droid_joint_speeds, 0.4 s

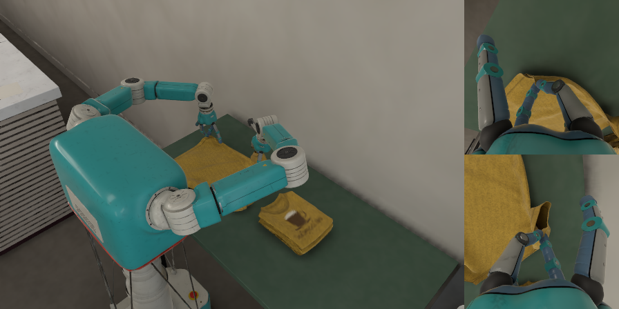R joints 94 44 -92 88 -84 49 -63, 557 -78 920, 25 34 -91, 59 -79 -13, 0, tips 0 -6 124, 75 0 122, 0 3 127, -75 0 121. L joints 69 44 -61 85 76 -89 -129, 530 206 860, 5 -1 -100, 100 -2 5, 0, tips 0 -3 120, 85 0 117, 0 -9 124, -75 0 122. Torso joints 406. Base. Camera -302 -843 1929, 51 55 -67, 73 -68 -1

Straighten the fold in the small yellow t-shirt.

[0.14, 0.07, -0.09, 0.42, -0.25, 0.09, -0.07, 1.00, 0.000, 0.000, 0.000, 0.000, 0.000, 0.000, 0.000, 0.000, 0.000, 0.000, 0.000, 0.000, -0.06, 0.09, 0.00, 0.23, -0.10, 0.05, 0.14, 1.00, 0.000, 0.000, 0.000, 0.000, 0.000, 0.000, 0.000, 0.000, 0.000, 0.000, 0.000, 0.000, 0.000, 0.000, 0.000, 0.000]
